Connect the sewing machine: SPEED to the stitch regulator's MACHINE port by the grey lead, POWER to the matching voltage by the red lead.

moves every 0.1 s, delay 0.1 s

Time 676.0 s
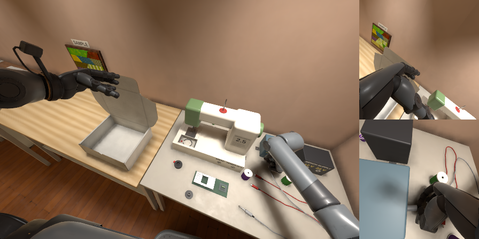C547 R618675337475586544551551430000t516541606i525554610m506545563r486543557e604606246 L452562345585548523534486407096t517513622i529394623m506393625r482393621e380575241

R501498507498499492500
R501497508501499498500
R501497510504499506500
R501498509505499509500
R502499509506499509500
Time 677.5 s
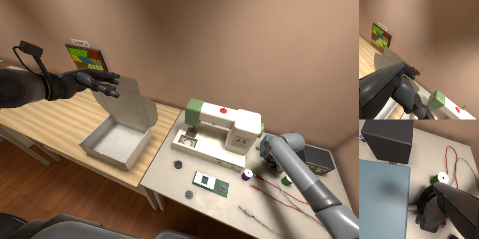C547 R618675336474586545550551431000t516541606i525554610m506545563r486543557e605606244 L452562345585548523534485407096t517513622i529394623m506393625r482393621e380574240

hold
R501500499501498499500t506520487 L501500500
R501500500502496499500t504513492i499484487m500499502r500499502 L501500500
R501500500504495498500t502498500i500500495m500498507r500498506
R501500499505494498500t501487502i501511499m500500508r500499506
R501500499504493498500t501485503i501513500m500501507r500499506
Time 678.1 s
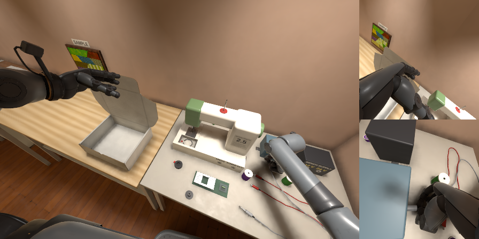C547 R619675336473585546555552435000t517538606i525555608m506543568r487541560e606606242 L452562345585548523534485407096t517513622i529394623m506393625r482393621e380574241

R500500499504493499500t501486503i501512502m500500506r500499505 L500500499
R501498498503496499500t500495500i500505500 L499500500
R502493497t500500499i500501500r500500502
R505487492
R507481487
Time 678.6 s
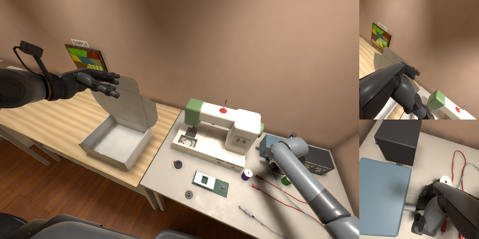C547 R619673335472583548561554442013t517526608i526567609m506544575r487540566e608605237 L452562345585548523534485407096t517513622i529394623m506393625r482393621e380574241

R506476481
R503474478e512490477
R500476480
R497481485
R497490492
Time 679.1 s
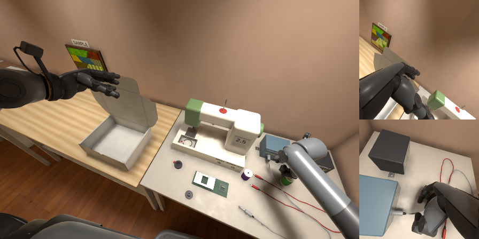C547 R621660325472583548561554442012t517526608i526567609m506544575r487540567e613602226 L452562345585548523534486407096t517513622i529394623m506393625r482393621e380575241

hold
R500500501
hold
R499500499500499500500
R494498492499496499500
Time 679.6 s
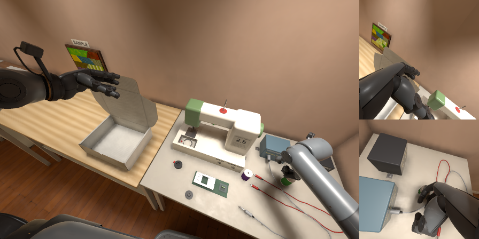C547 R620659324471583548561554442012t517526608i526567609m506544575r487540567e613602225 L452562345585548523534485407096t517513622i529394623m506393625r482393621e380575240

R489496484499493498500
R483495477499490496500
R479494473499488496500
R481494476499489496500
R486496482499491497500
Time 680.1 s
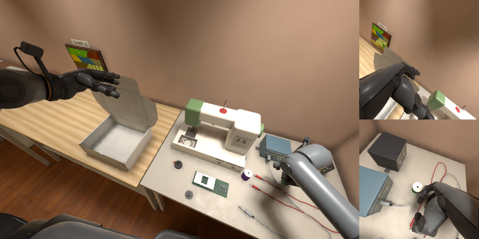C547 R612656313469585542573550452012t517526608i526567609m506544575r487540567e614599214 L452562345585548523534485407096t517513622i529394623m506393625r482393621e380575241

R492499490e504494491
hold
hold
hold
hold
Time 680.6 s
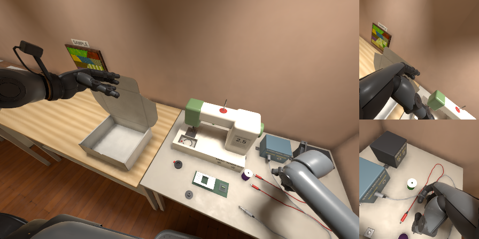C547 R609655309468586539576548456012t517526608i526567609m506544575r487540567e615597212 L452562345585548523534485407096t517513622i529394623m506393625r482393621e380574241

R501500499500499499500
R504504497502497496500
R507508494503493493500
R508512490504489490500e499495482
R507514487506485486500e497494477
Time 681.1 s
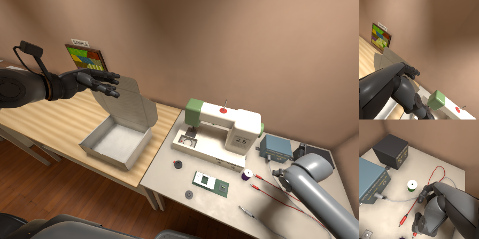C547 R612658307472587539583543464012t517526608i526567609m506544575r487540567e615596207 L452562345585548523534485407096t517513622i529394623m506393625r482393621e380574240

R503514483506481484500e498491473
R496514480505476484500e498488471
R487515477505471484500e497485470
R477514474504468486500e497482471
R468514471502466488500e497482473
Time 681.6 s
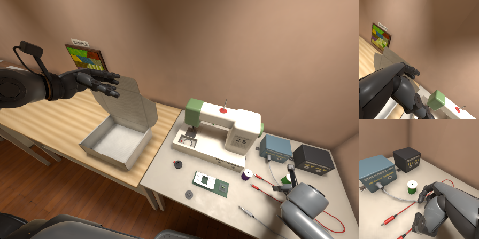C547 R610666297480591537598518509012t517526608i526567609m506544575r487540567e614588192 L452562345585548523534485407096t517513622i529394623m506393625r482393621e380574241

R462513469500466490500e497482476
R459512467499468492500
R460510468499472495500
R466507472499477497500
R476504480499484499500
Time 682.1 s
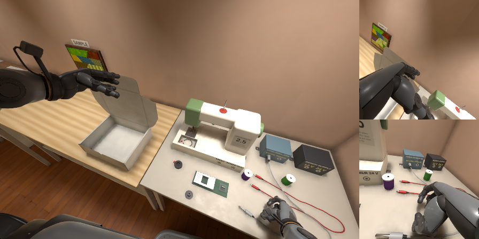C547 R589672280476594524578504562012t517526608i526567609m506544575r487540567e613580182 L452562345585548523534486407096t517513622i529394623m506393625r482393621e380575241

R488503489499491500500
R496501497
R500500500
hold
hold
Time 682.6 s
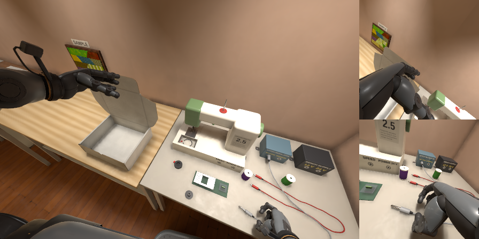C547 R584673275474594520571505571012t517526608i526567609m506544575r487540567e613578181 L452562345585548523534485407096t517513622i529394623m506393625r482393621e380574241

R497503502500502500500
R493507505500503500500
R490511508500505500500
R488514509500506500500 L500500500
R490515507500504500500
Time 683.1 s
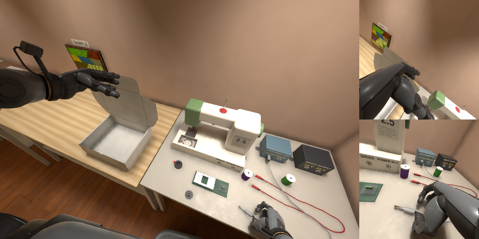C547 R580677278475594522575505566012t517526608i526567609m506544575r487540567e608587182 L452562345585548523534486407096t517513622i529394623m506393625r482393621e380574241

R494514504
R498510502500501500500
R500507501
hold
hold
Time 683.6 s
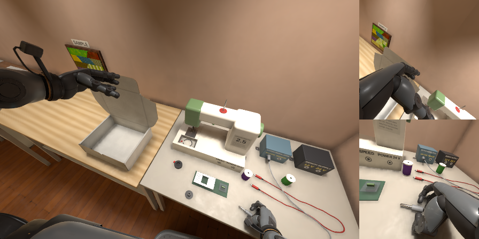C547 R578682280476594522577505564012t518527607i526567609m506544575r487540567e606592183 L452562345585548523534486407096t517513622i529394623m506393625r482393621e380575241

hold
R500502499t500502501i500497500
R500501499t500504501i500495500
hold
R501501499i499495500
Rt499502500i499495500
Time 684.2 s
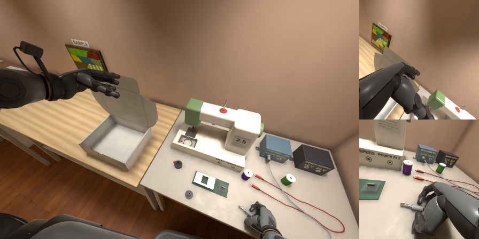C547 R578681279476594522577505564007t518529607i525562609m506544575r487540567e606592183 L452562345585548523534486407096t517513622i529394623m506393625r482393621e380575241

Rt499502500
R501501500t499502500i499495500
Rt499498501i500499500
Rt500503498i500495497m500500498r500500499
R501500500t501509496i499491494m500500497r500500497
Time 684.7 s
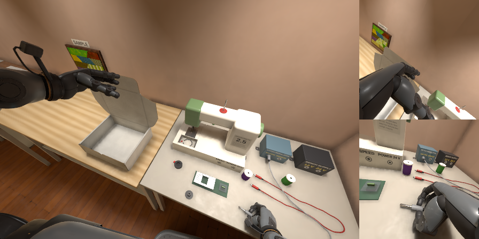C547 R578681279476594522577505564003t518531607i525557609m506544575r487540567e605592183 L452562345585548523534486407096t517513622i529394623m506393625r482393621e380575241

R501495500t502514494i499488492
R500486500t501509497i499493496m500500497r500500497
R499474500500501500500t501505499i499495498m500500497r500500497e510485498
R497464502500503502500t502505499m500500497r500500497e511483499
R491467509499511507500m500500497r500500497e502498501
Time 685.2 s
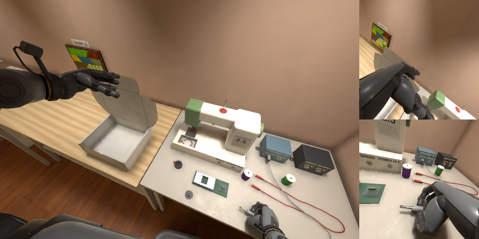C547 R578673279476594522577505563001t516533607i525556608m506544570r487540562e609587182 L452562345585548523534486407096t517513622i529394623m506393625r482393621e380575241

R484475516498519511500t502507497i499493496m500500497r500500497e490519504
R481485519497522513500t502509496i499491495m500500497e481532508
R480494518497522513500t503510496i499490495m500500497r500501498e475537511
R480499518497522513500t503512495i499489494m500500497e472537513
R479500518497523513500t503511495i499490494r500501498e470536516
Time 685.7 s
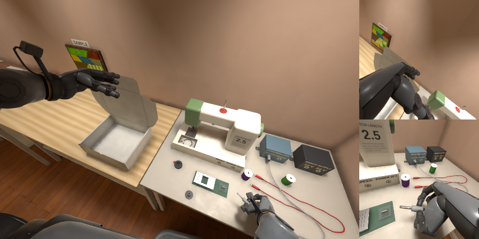C547 R569664288465589529591525532000t516533607i525555608m506544566r487541558e598602186 L452562345585548523534486407096t517513622i529394623m506393625r482393621e380574241

R479500518497523513500t503506498i500494497m500501498r500501498
R480500518497522513500t503505498i500495497r500501499
R480499518498522514500r500501499
R480499518498523514500r500501500
R480500518497523513500t502508497i499493496e467520522
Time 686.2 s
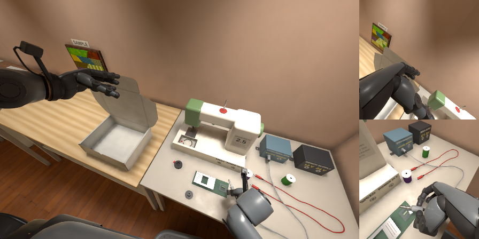C547 R557663298458581542586549491001t517532607i525556609m506545563r486542556e579618196 L452562345585548523534486407096t517513622i529394623m506393625r482393621e380574240

R480500517497522513500t502507497i499494496
R480500518497522513500t502506498i500494497
R480501518497522513500t502507497
R483503516498519511500
R487505514498515509500t503508496i500492495
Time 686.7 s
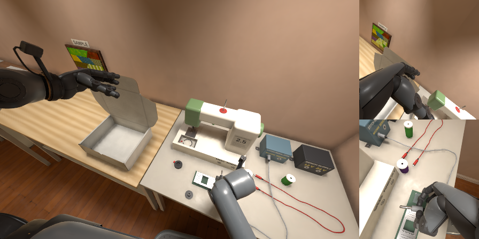C547 R546663309460573555560566456001t517532607i525556609m506545563r486543556e561624207 L452562345585548523534486407096t517513622i529394623m506393625r482393621e380574240

R493509511499509506500t503506498i500494497
R499512507500504502500e499501506
R501508504t502506498
R501502501500500500500
hold
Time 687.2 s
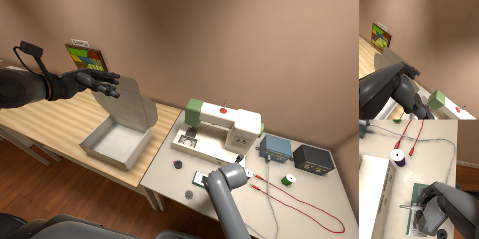C547 R544668313462571559550569448001t517532607i525556609m506545563r486543556e558625211 L452562345585548523534486407096t517513622i529394623m506393625r482393621e380574241

hold
hold
hold
R502502504499499500500
R504505509497498500500
R506507514495497500500
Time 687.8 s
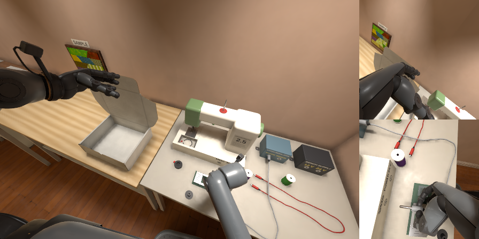C547 R545668314461572558550569448001t517532607i525556609m506545563r486543556e559625214 L452562345585548523534486407096t517513622i529394623m506393625r482393621e380575241

R508508517494497500500
R507509515495497500500
R506509511496497500500
R504507507
R502505504
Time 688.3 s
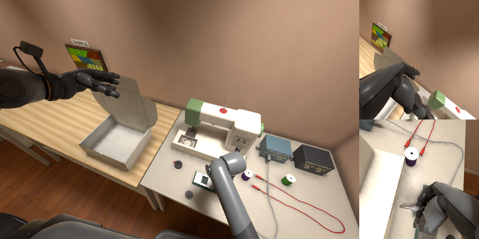C547 R548673321458577549553564445001t517532607i525556609m506545563r486543556e560626224 L452562345585548523534485407096t517513622i529394623m506393625r482393621e380574240

R502503503
R502501504
R502500505
R502500505
hold
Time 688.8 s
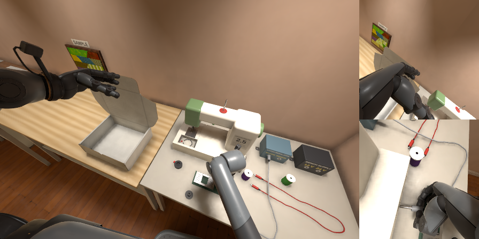C547 R549674324458577549553564445001t517532607i525556609m506545563r486543556e561626226 L452562345585548523534486407096t517513622i529394623m506393625r482393621e380575241

hold
R500500500
hold
hold
R501500503498503501500t503508497i499493496
R502499506495505501500t503511495i499491494
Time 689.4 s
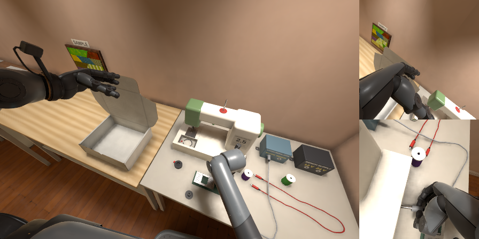C547 R549674325459577549552564443001t517532607i525556609m506545563r486543556e560626227 L452562345585548523534486407096t517513622i529394623m506393625r482393621e380575241

R502499508495506502500i499490494
R502500507495506502500t504512495i499489494
R502499507497504501500t505513494i499487493
R503499507499502500500t506516493i499485491e503499509
R503500508499501500500t507518491i499483489
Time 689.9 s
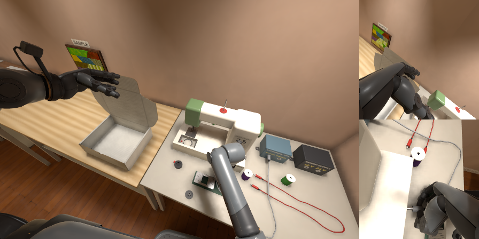C547 R550674328461579547546561435000t515533607i525555609m506545563r486543556e559626234 L452562345585548523534486407096t517513622i529394623m506393625r482393621e380575241

R502500506499501500500t507520489i499481487
Rt507522488i498479485
R501500504t508524486i498477483
hold
hold
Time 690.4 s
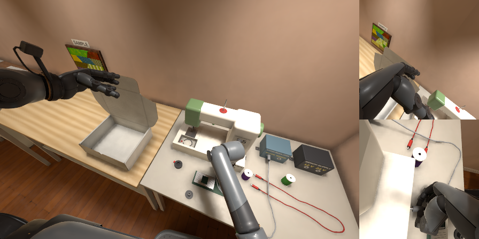C547 R550674328461580546545560434000t515535607i525556609m506545563r486543556e559625235 L452562345585548523534486407096t517513622i529394623m506393625r482393621e380575241

R502500501505494499500t507518490i499482488
R502501499509489497500t502506497i499493496
R501501498507492497500t500499500i500500499
Rt500499500i500501500
R498501495500502500500t499499500i500502500
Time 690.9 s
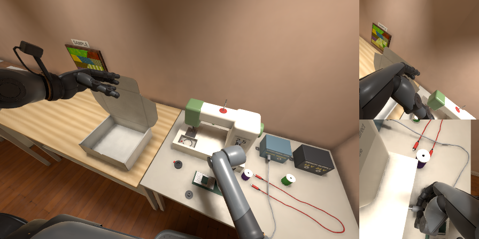C547 R550674328459577549553564444002t515532607i525557609m506545563r486543556e561626230 L452562345585548523534486407096t517513622i529394623m506393625r482393621e380575241

R496500490498505501500t500499499i500502500
R495500490498505501500t500498499i500503500
R496500492499504501500
Rt501500500i500503500m500499504r500499503
R500500499m500499507r500498506
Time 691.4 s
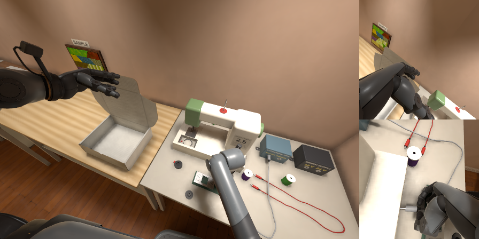C547 R549674324462578550548563439006t515530607i525560609m506544564r486543557e558626227 L452562345585548523534486407096t517513622i529394623m506393625r482393621e380575241

Rt502501501i500501500m500498507r500497507
Rm500500506r500499506
Rt502502501i500497500m500501505r500500505
Rt501505501i500495500m500501504r500500503
R500500500499501500500t500504500i499495500
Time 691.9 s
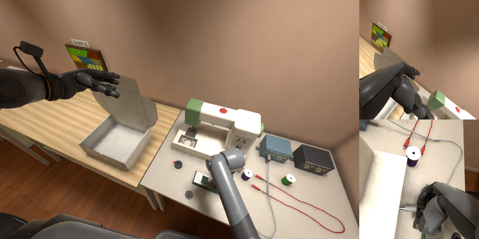C547 R549674324462578550548563439002t517533608i525559609m506544574r487540566e558626227 L452562345585548523534486407096t517513622i529394623m506393625r482393621e380575241

Rt500504500i500495500
Rt500498500i500495500
Ri499495500
R500500500500501500500i499495499
R500500502499501501500t501506498i500495497m500500499
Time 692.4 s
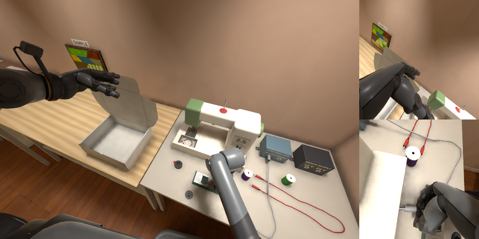C547 R549674324462578550547562438000t517533608i524552610m506544575r487540566e558626227 L452562345585548523534486407096t517513622i529394623m506393625r482393621e380575241

R500500504498502501500t502517492i499488490m500500497r500500498
R500499506498503501500t504525486i499481484r500500497
R500498508498503501500t505525485i499478482m500500497
R501497510m500500497r500500497
R501496511i498477481m500500497r500500497
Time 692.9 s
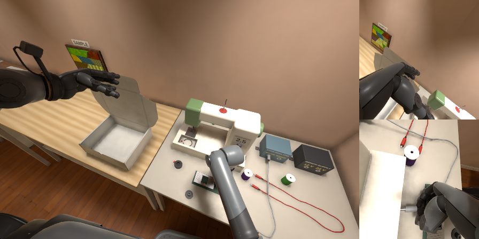C547 R549674325463580548543560433000t516540606i524553610m506544571r487540563e557626231 L452562345585548523534486407096t517513622i529394623m506393625r482393621e380575241

R501496512m500500497
R501497513i498476480m500500497r500500497
hold
R501497510t507519488i498475479m500500497r500501497
hold
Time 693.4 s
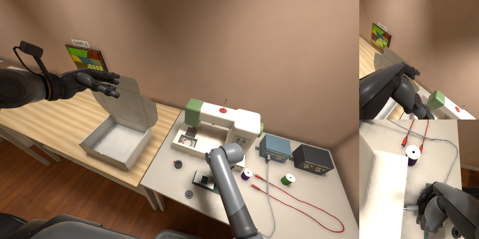C547 R548674326463580548543560433000t515542605i524554610m506544567r487540559e556626233 L452562345585548523534486407096t517513622i529394623m506393625r482393621e380575241

R502498510
Rm500501498r500501499
hold
hold
hold
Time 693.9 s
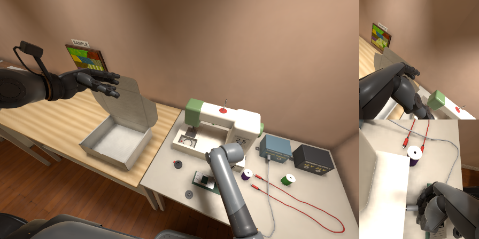C547 R549674327463580548543560433000t515542605i524554610m506545564r487542557e556626233 L452562345585548523534486407096t517513622i529394623m506393625r482393621e380575241

R501498508500499495500
R502498510498499492500e506498513
R502497512500499498500
R502497513504499506500
R502498511506499510500
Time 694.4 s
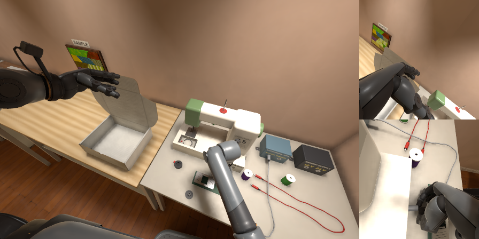C547 R550674328465581547544559432000t515542605i524554610m506545564r487542557e558625235 L452562345585548523534486407096t517513622i529394623m506393625r482393621e380575241

R502499511506499509500
R502498511502499501500
R502498511499499494500
hold
R502498511501499498500
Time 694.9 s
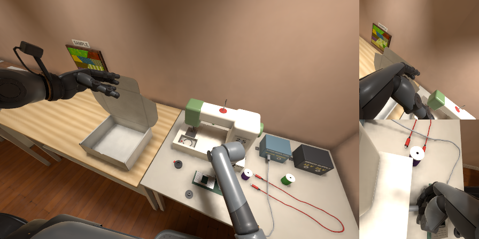C547 R550674329463580548543560433000t514542604i524554610m506545564r487542557e558626235 L452562345585548523534486407096t517513622i529394623m506393625r482393621e380575241

hold
hold
R502499507
R501499504
R500500501
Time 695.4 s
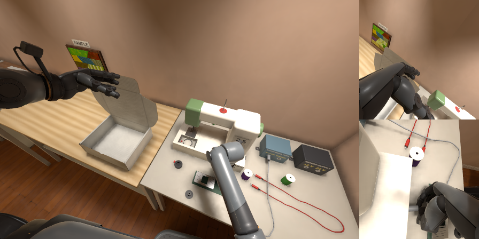C547 R550674328463579548543561433000t514542605i524553610m506545564r487542557e558626234 L452562345585548523534486407096t517513622i529394623m506393625r482393621e380575241

R500500498
R500500498
hold
hold
R500500500502498499500t506517490i498478481m500500501r500501500
R501500500503497499500t504505497i499491491m500499505r500499504
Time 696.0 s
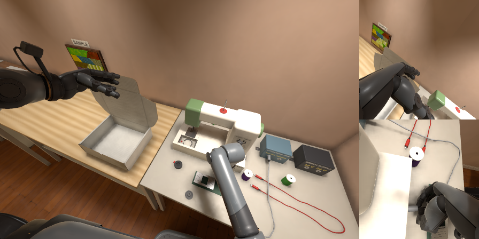C547 R550674327463579549544561434000t515541605i524553610m506545564r487542557e558626232 L452562345585548523534485407096t517513622i529394623m506393625r482393621e380575240

R501500500504495498500t503491503i501507498m500498508r500499505
R500500500505494498500t502486503i501513499m500500506r500499505
R501500499505494498500t502485503i501514500m500500506r500500506
R501500498504494498500i501509500m500500504r500499505
R503497497t500497500i500502500m500500503
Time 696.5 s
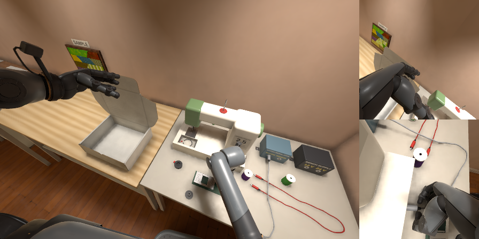C547 R550674327460576551552564444014t518525608i526567609m506544574r487541565e560626228 L452562345585548523534485407096t517513622i529394623m506393625r482393621e380575240

R506492493501499499500
R511484485501498499500e509500485
R516478477500495498500t500501500e514500479
R522483473500487493500e527497477
R526491474500479489500e538493477
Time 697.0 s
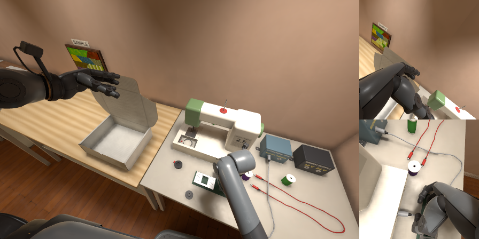C547 R557666318460578548562562451013t517526608i526566609m506544575r487540567e567625219 L452562345585548523534485407096t517513622i529394623m506393625r482393621e380575241

R526498477500475487500e539490478
R525500480500475487500e536488480
R525501483500475487500e535485480
R526502485501475487500e534482480
R527504487503475487500e534479478
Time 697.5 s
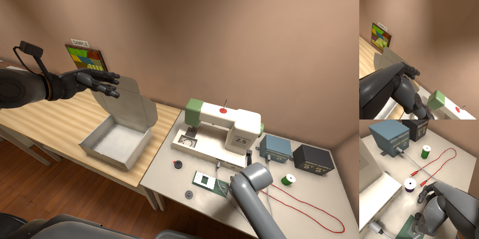C547 R571666306462588529590543488013t517526608i526566609m506544575r487540567e587618208 L452562345585548523534485407096t517513622i529394623m506393625r482393621e380575240

R528505490504475488500
R530505493506475488500
R531506496507475489500
R532507498508475489500
R532507499508476490500e526470486
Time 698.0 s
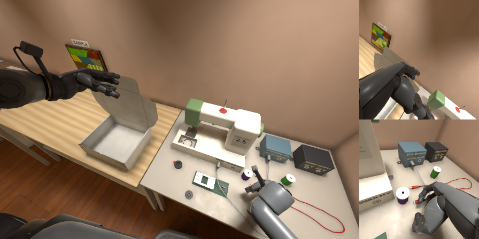C547 R588670303470593522591521536013t517526608i526566609m506544575r487540567e603604197 L452562345585548523534485407096t517513622i529394623m506393625r482393621e380575241

R528507499507479492500e521473490
R523505500506483493500e514480493
R516504500505488495500
R511503500504492497500
R506501500502496498500
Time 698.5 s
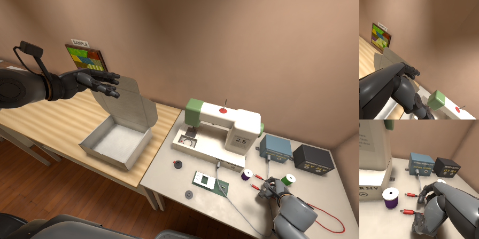C547 R599673302474594523578506563013t517526608i526566609m506544575r487540567e611594194 L452562345585548523534486407096t517513622i529394623m506393625r482393621e380575241

hold
R500500500500500500500
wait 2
R497503502
R493507504
R491512505500499500500
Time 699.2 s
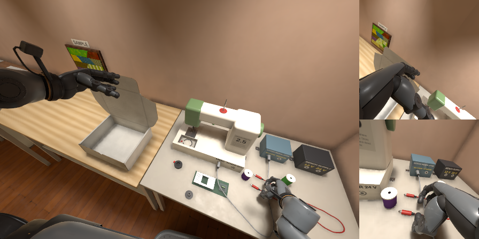C547 R599674303474594523577505564013t517526608i526566609m506544575r487540567e610596194 L452562345585548523534486407096t517513622i529394623m506393625r482393621e380575241

R490515506
R492515504
R496513502
R499510501
R500506500
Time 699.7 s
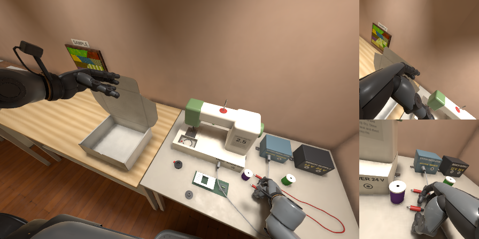C547 R595681305474594523576505565013t517526608i526566609m506544575r487540567e606602197 L452562345585548523534486407096t517513622i529394623m506393625r482393621e380574241

R500503499
hold
hold
hold
Rt499504500i499495500
hold
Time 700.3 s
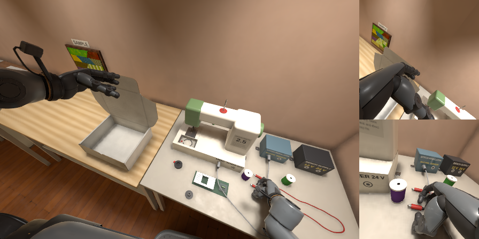C547 R595682305474594523576505565011t518527607i526565609m506544575r487540567e606602197 L452562345585548523534486407096t517513622i529394623m506393625r482393621e380575241

Ri500495500
R501501500i500495500
Rt500502501i500495500
Rt500502501i500495500
Rt500503501i500495500
